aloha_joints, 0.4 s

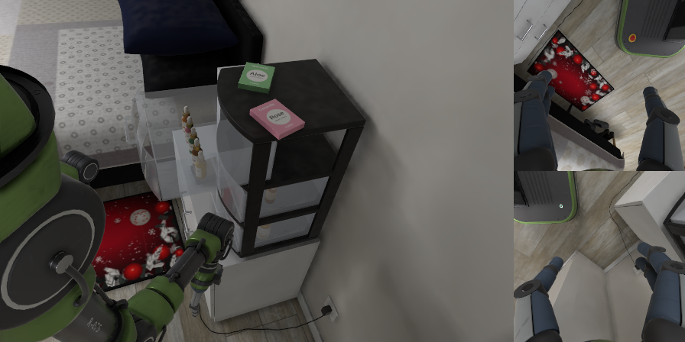R joints -1 -2 79 -2 -115 -3, 371 -222 813, 5 0 -100, 100 7 5, 108, tips 0 -63 146, 12 62 147, -12 62 147. L joints 0 -1 76 0 -115 0, 364 221 804, 0 0 -100, -100 0 0, 126, tips 0 75 145, 12 -74 147, -12 -74 147. Torso joints 786. Camera 26 -452 1779, 63 23 -74, 44 -89 9
[0.000, -0.014, 1.321, 0.000, -2.007, -0.001, 1.00, 0.000, 0.075, 0.145, 0.012, -0.074, 0.147, -0.012, -0.074, 0.147, -0.014, -0.037, 1.387, -0.043, -1.999, -0.056, 0.85, 0.000, -0.063, 0.146, 0.012, 0.062, 0.147, -0.012, 0.062, 0.147, 0.786]

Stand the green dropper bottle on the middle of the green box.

[0.000, -0.012, 1.320, 0.000, -2.006, 0.000, 1.00, 0.000, 0.075, 0.145, 0.012, -0.074, 0.147, -0.012, -0.074, 0.147, -0.077, -0.140, 1.723, -0.297, -1.953, -0.447, 0.57, 0.000, -0.044, 0.145, 0.012, 0.043, 0.146, -0.012, 0.043, 0.146, 0.786]
